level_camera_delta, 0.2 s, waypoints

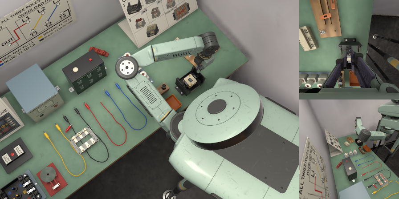R 275 1491 710, 0 100 1, 61 1 -79, 9. Base. Camera 1623, 2 94 34, 100 -2 0

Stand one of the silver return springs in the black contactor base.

R499522495499500500497 B499500500
